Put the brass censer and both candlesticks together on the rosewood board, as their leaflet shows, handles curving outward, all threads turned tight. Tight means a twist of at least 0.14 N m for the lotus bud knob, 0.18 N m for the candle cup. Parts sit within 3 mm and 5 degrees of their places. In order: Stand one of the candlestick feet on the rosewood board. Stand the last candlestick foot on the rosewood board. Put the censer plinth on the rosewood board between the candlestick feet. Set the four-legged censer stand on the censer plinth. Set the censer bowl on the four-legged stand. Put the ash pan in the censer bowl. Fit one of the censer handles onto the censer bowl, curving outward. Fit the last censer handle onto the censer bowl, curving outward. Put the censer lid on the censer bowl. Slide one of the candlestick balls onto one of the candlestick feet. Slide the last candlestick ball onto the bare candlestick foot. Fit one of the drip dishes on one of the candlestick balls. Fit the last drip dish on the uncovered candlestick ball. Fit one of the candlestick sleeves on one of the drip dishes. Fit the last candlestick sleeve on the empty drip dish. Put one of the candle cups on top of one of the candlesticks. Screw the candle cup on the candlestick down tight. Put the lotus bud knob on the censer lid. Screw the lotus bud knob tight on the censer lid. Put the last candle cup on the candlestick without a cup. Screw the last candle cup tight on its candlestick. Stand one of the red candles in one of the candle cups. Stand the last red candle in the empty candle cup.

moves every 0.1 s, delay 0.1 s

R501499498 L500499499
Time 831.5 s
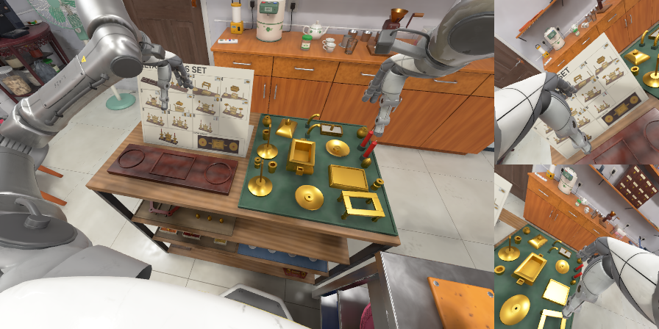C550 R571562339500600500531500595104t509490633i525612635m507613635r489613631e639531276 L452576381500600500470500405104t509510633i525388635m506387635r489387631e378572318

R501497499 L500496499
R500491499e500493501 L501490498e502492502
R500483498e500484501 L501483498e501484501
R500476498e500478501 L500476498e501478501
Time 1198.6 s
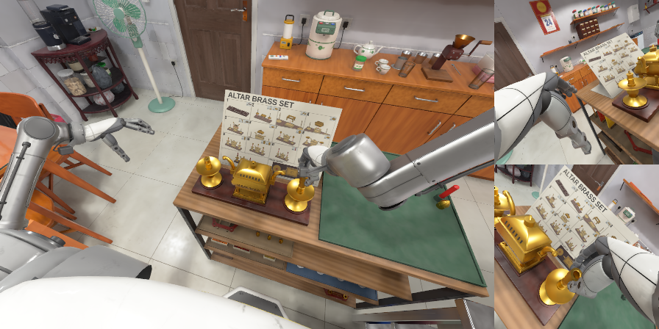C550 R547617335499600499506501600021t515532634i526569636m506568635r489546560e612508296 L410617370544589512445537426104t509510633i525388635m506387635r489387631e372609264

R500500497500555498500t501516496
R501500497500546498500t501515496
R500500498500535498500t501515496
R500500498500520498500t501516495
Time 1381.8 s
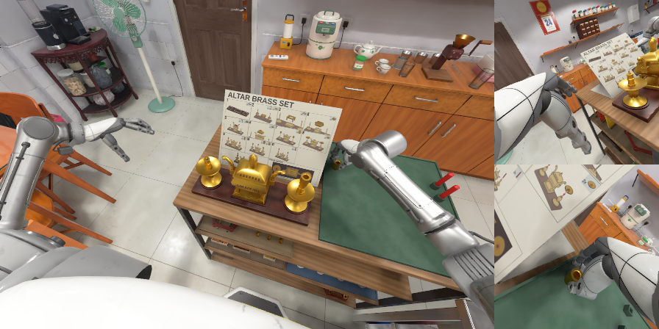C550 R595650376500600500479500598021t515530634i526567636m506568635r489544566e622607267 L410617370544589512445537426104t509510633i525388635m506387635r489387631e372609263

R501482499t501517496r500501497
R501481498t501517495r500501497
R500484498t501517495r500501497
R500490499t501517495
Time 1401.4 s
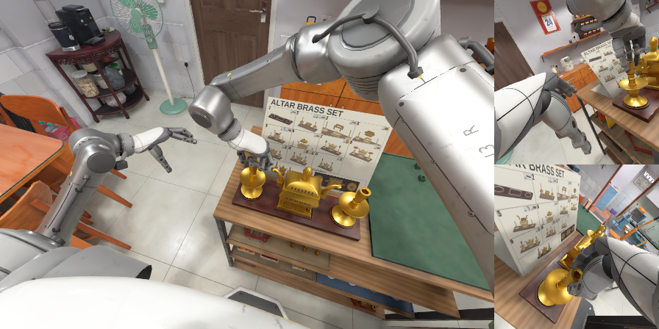C550 R508617347500600500600500495030t515527634i526574636m507574635r489543571e545521314 L449617358544589512445538426104t509510633i525388635m506387635r489387631e383621261

R501499499501465500500
R500499499501481500500
R500499499500494500500
hold
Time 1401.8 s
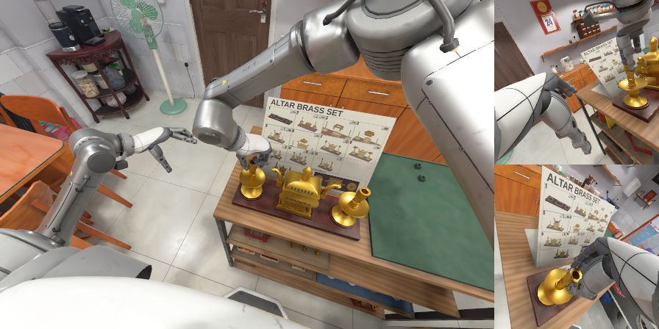C550 R508617348500600500593500537030t515528634i526574636m507574635r489543571e546513313 L449617358544589512445538426104t509510633i525388635m506387635r489387631e383621261

Rt500501500
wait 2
R500498499i500496500m500497500
R499498499t500501500i500494500m500496500
Rt500501500i500494500m500496500
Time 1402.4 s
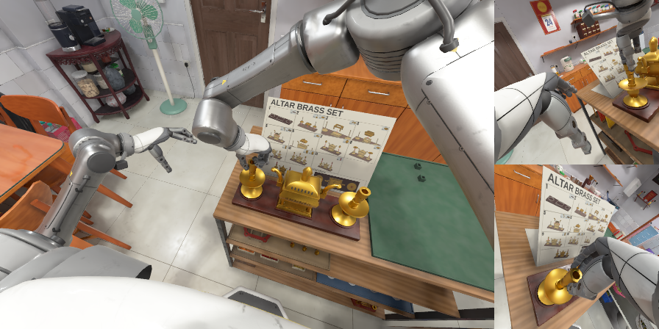C550 R508617348500600500593500537028t515528634i526572636m507572635r489543571e546513313 L449617358544589512445537426104t509510633i525388635m506387635r489387631e383621261

R500499499t500499500i500494500m500495500
Ri500499499m500496500
Rm500495500
Rt501505499i499495499m500499499
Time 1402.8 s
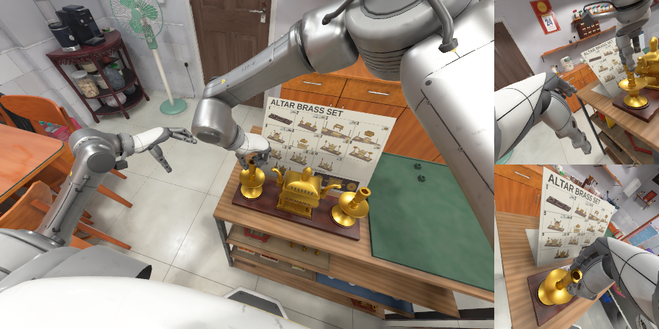C550 R508616348500600500593500537025t515527634i526570635m507568636r489543571e546513313 L449617358544589512445537426104t509510633i525388635m506387635r489387631e383621261

R500500498t501511498i499492499m500497498r500500498
Rt501509498m500498498r500500497
R500501498500502500500t501509498m500496499r500500497
R500501498500512500500t500510498i498492498r500500497
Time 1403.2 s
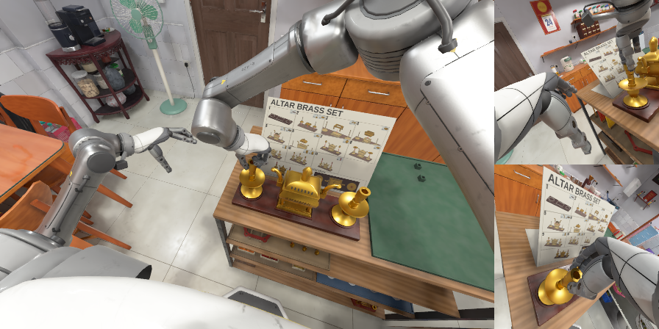C550 R508617348500600500593500537022t515530634i526569636m507568635r489543569e546513313 L449617358544589512445537426104t509510633i525388635m506387635r489387631e383621261

R500500499500525500500t501511497i498491497m500495498r500500497
R500501499500540500500t501512497i498490497m500494498r500500497e497530507
R500501498500551500500t501513497r500501497
R500501498500556500500t501513497i498490497r500501497
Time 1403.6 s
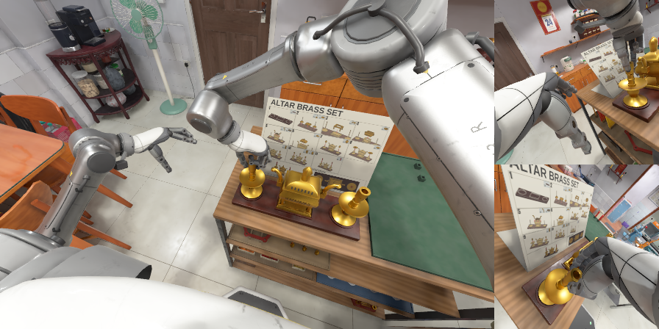C550 R508617348500600500600500494021t515530634i526568636m507567635r489544565e545520314 L449617358544589512445538426104t509510633i525388635m506387635r489387631e383621261

R500501499500557500500t501513497r500501497
R500500499500557501500t501513497r500501497
R501500499500557501500t501513497
R501501499500557500500t501513497r500501499
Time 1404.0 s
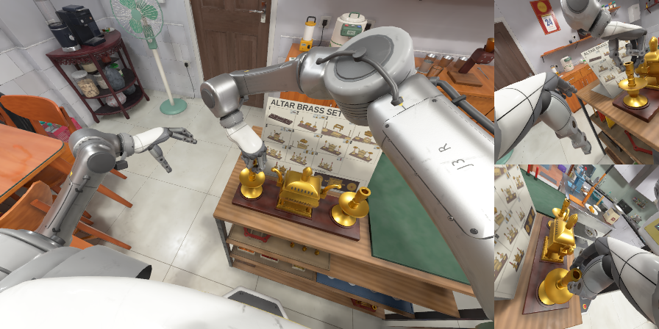C550 R507617348500600500562500422021t515530634i526568636m507567635r489545561e548534317 L449617358544589512445538426104t509510633i525388635m506387635r489387631e383621261

R501501499500557500500t501513497m499495498r500501499
R501500499500557501500t500513497
R501500499500557501500t500513497
R502500499500557501500t500513497
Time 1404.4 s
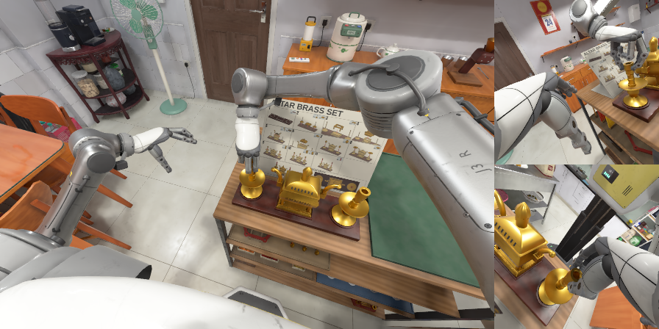C550 R507617348501600500485500401021t515530634i526568636m506566635r489546560e562541318 L449617358544589512445538426104t509510633i525388635m506387635r489387631e383621261

R502500499500557501500t500513497m500496499
R502500499500557501500t500513497
R502500499500558502500t500513497
R502500499501557502500t500514496
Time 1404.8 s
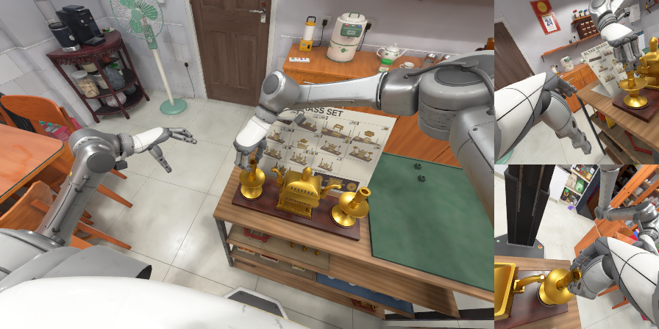C550 R507617348502600500417501445021t515530634i526568636m506566635r489546560e585540315 L449617358544589512445538426104t509510633i525388635m506387635r489387631e383621261

R502500499501557501500t500514496m500497498
R502500498500557501500t500513496i498490497
R500500497500557502500t500513497
R499500496500556501500t500513497
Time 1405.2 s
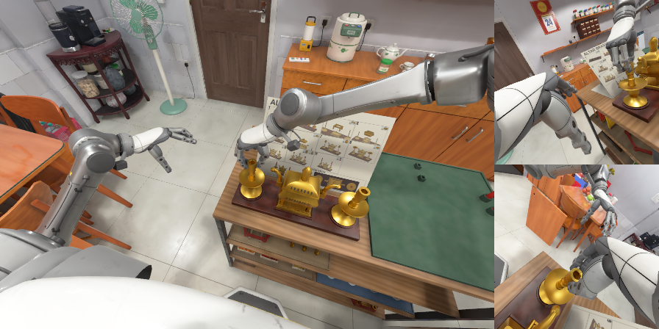C550 R506617348501600499406501535021t515530634i526568636m506566634r489546560e593518309 L448617358544589512445537426104t509510633i525388635m506387635r489387631e382621261

R499499496501556501500t500514497m501497499e419425491
R501499499501557500500t500514496e419446489
R506500501502558498500t500514496e429468490
R506500500502557498500t500514496e443486493
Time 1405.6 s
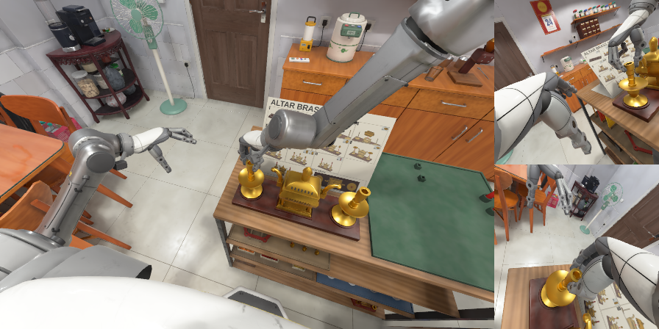C550 R506617348498600498453501588021t515529634i526567636m507566634r489546560e570497306 L448617358544589512445538426104t509510633i525388635m506387635r489387631e383621261

R506500499501558498500t500514496e457500498
R504500498501557498500t500514496e472514506
R502500497501557498500t500514496e488530515
R501500496500557498500t499514496e492538518
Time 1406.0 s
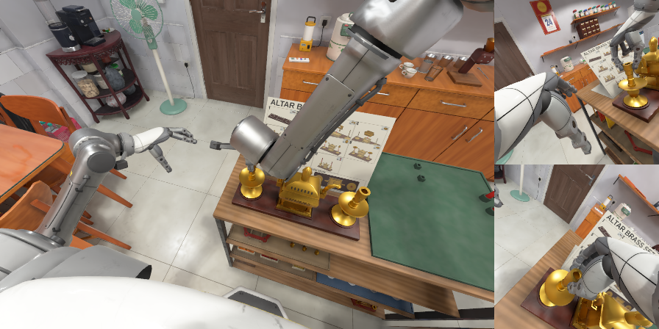C550 R507617349498600500534501594021t515529634i526567636m507566634r489546560e553495306 L449617358544589512444537426104t509510633i525388635m506387635r489387631e383621261

R501500496499555498500t499514496m500497499e481532512
R500500496499546498500t499514497e475521505
R499499497500535498500t499514496e483520505
R500499498500520499500t499514496
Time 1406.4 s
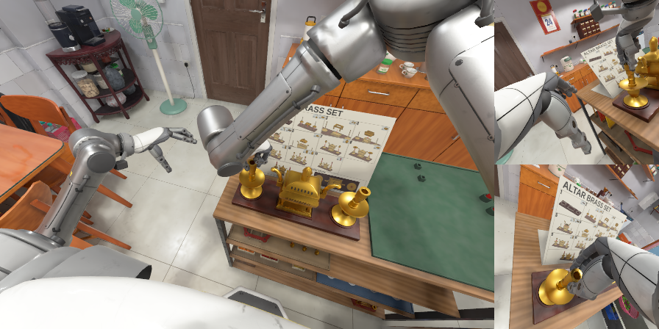C550 R508617348499600500588500548021t515529634i526567636m507566635r489546560e548507311 L449617358544589512445537426104t509510633i525388635m506387635r489387631e383621261

R501499498t499514496
Rt499514497
Rt499512497i499491497m500498500
Rt499512497
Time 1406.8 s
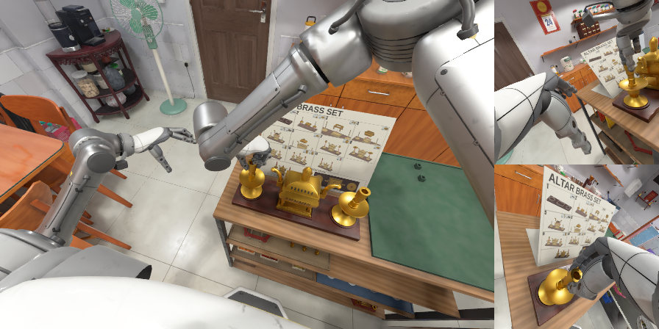C550 R508617348500600500593500538021t515529634i526567636m507567635r489546560e547510312 L449617358544589512445537426104t509510633i525388635m506387635r489387631e383621261

Rt499511497
Rt499509498i498493498m500498499
Rt500503500i499498500m500499500
Rt500499500i500501500m500501500
hold
Rt500499500i500501500m500501500
Rt500499500m500501500
Rt500497500i500503500m500503500
Ri500503500m500504500
hold
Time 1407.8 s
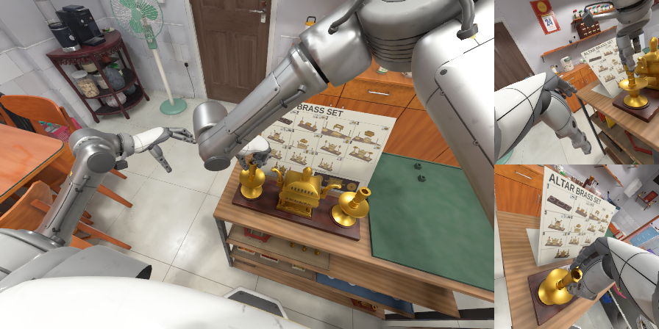C550 R508617348500600500593500538028t515526634i527571636m507570635r489546560e547510312 L449617358544589512445537426104t509510633i525388635m506387635r489387631e383621261

Rt500501500i499503500m500503500r500498504
R501499499500498500500i499502499r500499506
R501499499500488500500r500499506
R501499499500475500500r500499506
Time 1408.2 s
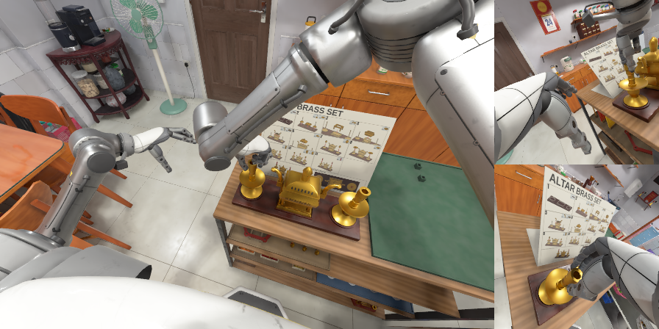C550 R508617348500600500592500539031t515526634i526574636m507574635r489545563e547510312 L449617358544589512445538426104t509510633i525388635m506387635r489387631e383621261

R501499499500460500500r500499505
R501499499500449501500r500499504e543499503
R501499499500444501500
R502500499500443501500
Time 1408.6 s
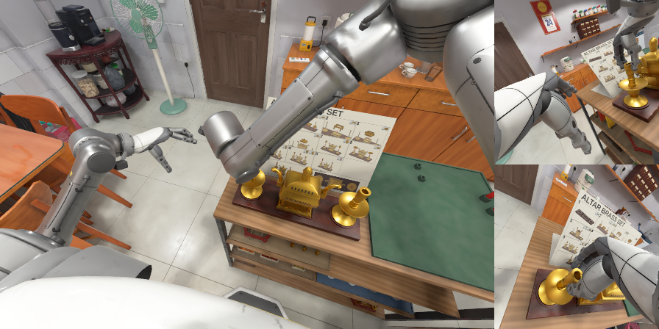C550 R508617348501600499559500580031t515527634i526575635m507574635r489544570e558508312 L449617358544589512445538426104t509510633i525388635m506387635r489387631e384621261

R501500498500443501500
R501499498500444502500e555508494
R501499499500444502500
R501499499500443502500e540507492
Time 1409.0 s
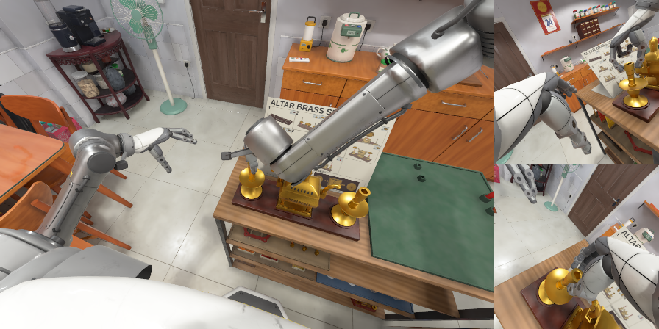C550 R507617348501600500471501596031t515527634i526575635m507574635r489543571e584510310 L449617358544589512445538426104t509510633i525388635m506387635r489387631e383621261

R502499499500443502500
R502499499499443501500
R501499499499443501500
R500498500499443501500e487511508
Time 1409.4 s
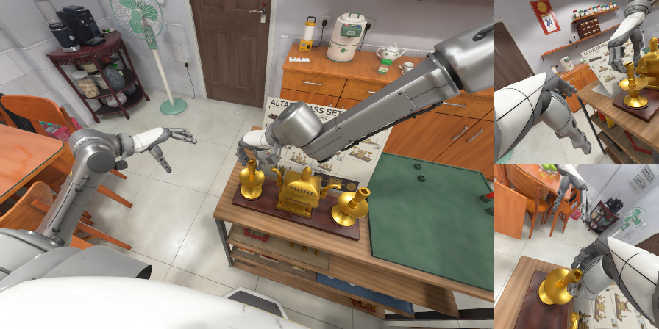C550 R507617348501600500414501552031t515527634i526575635m507574635r489543571e589510308 L448617358544589512445538426104t509510633i525388635m506387635r489387631e383621261

R501499499499444501500
R502500499499444500500
R501499499499443500500
R500499499499443500500
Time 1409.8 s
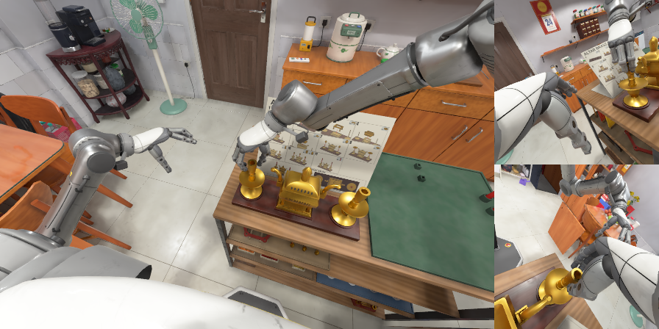C550 R507617348500600501404500471032t515527634i526575635m507574635r489543571e582515312 L448617358544589512445537426104t509510633i525388635m506387635r489387631e383621261

R499499499499444500500e459535513
R500499498499444499500e459539511
R502499499500444498500
R501499499500443498500
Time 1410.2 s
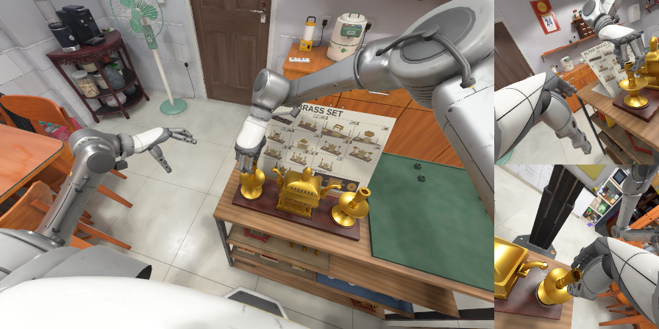C550 R507617348499600501457500410032t515527634i526575635m507574635r489543571e567528317 L449617358544589512445537426104t509510633i525388635m506387635r489387631e383621260

R499498498500443498500
R499499497500443498500
R500499497500444499500e472504497
R501499498500444499500e488507499
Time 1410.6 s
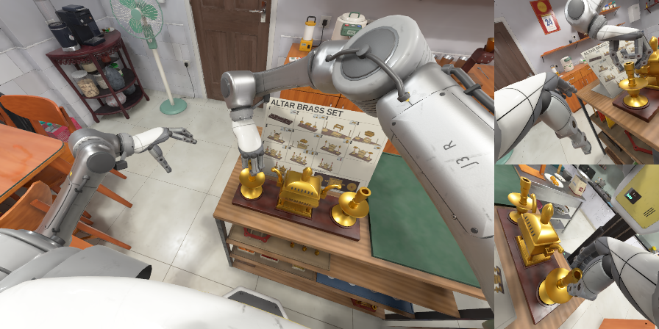C550 R507617347499600500538500407032t515527634i526575635m507574635r489543571e549530317 L449617358544589512445537426104t509510633i525388635m506387635r489387631e383621260

R502499500501444499500e494499499
R501498500501443499500
R500498499501443499500
R499498498501445499500
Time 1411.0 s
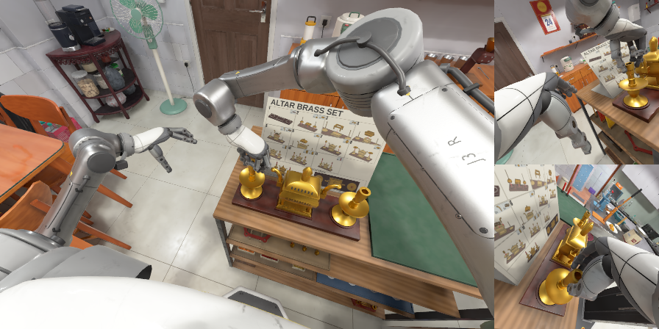C550 R508617348499600500594501465032t515527634i526575635m507574635r489543571e546527316 L449617358544589512444537426104t509510633i525388635m506387635r489387631e383621261

R499498498501454499500
R501498499500466500500
R501499499500481500500
hold
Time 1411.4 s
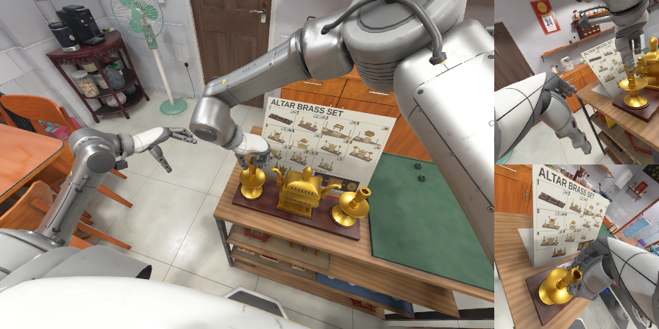C550 R508617348500600500595500532032t515527634i526575635m507574635r489543571e548517314 L449617358544589512445538426104t509510633i525388635m506387635r489387631e383621261

R500499498
R500499498500500500500
hold
hold
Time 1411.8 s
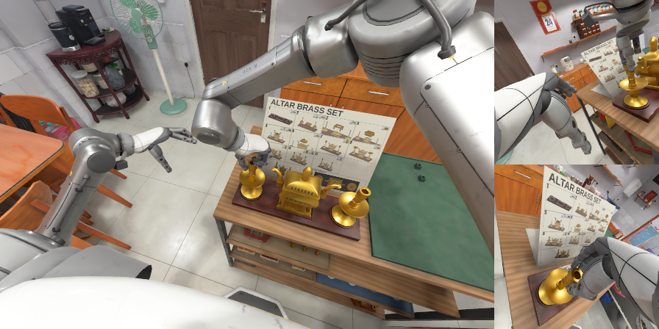C550 R508617348500600500593500537032t515527634i526575635m507574635r489543571e548516314 L449617358544589512445537426104t509510633i525388635m506387635r489387631e383621261

R501498499t500502500i500499500m500498500
Rt501505500i500496500m500495500
Rt501505500m500495500
Rt500502500i500496500m500495500
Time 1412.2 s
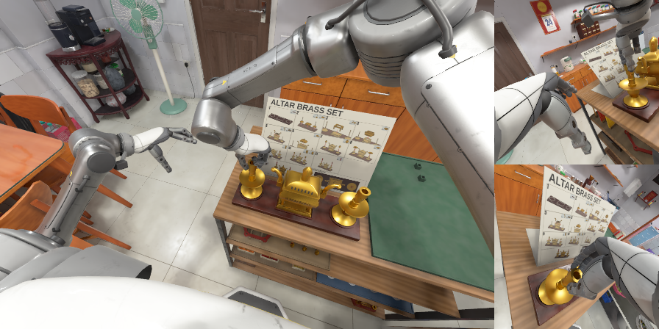C550 R508617348500600500593500537026t515529634i526572635m507571635r489543571e548516314 L449617358544589512445537426104t509510633i525388635m506387635r489387631e383621261

R501499498t500499500i500496500m500495500
Ri500496500m500500499
Rt500504499i500499500m500498499
Rt501511497i499498499m500496498r500500498
R500500498t501513497i499497499r500500497
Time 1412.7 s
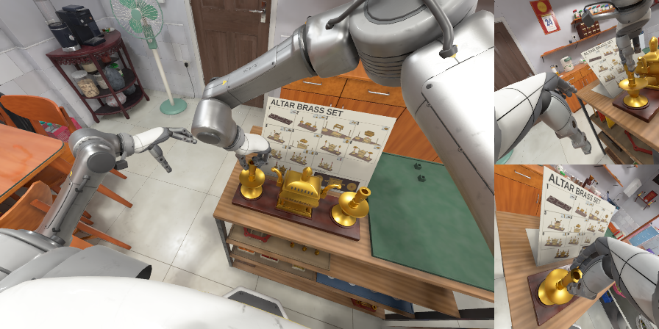C550 R508617348500600500593500537024t515528634i526569636m507569635r489543571e548516314 L449617358544589512445537426104t509510633i525388635m506387635r489387631e383621261

R500501499500502500500t501511498r500500497
R501500499500513500500t501510498i499496499m499495498r500500497
R501500499500526500500t501510497i499495498r500500497
R501501499501540500500t501512497i499494498m499494498r500500497
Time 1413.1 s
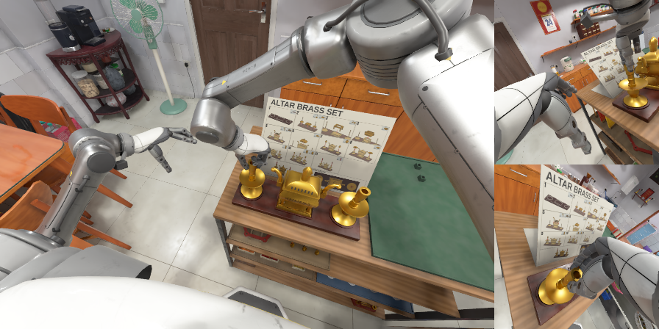C550 R507617348500600500595500530022t515531634i526570635m507568635r489543567e547517314 L449617358544589512445538426104t509510633i525388635m506387635r489387631e383621261

R501500499501551500500t501513496i499494498r500501497
R501500499500556500500t501514496i499493498r500501497
R501500499500557501500t501514496r500501497
R501500499500557501500t500513496
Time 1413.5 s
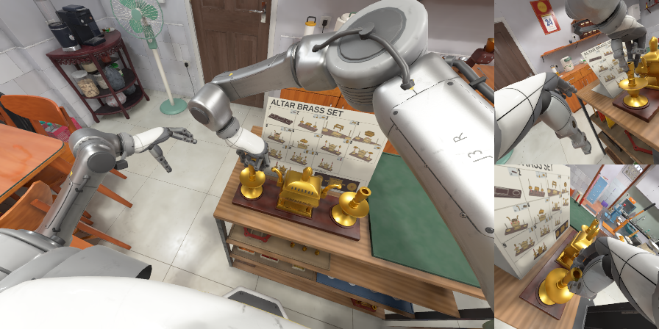C550 R507617347500600500593500463021t515531634i525570635m506567635r489544563e546528316 L449617358544589512445538426104t509510633i525388635m506387635r489387631e383621261

R501500499500557500500t500513496r500501498
R502500499500557500500t500513496e525523504
R502500499500557501500t500513497r500502499
R502500499500557501500t500514497
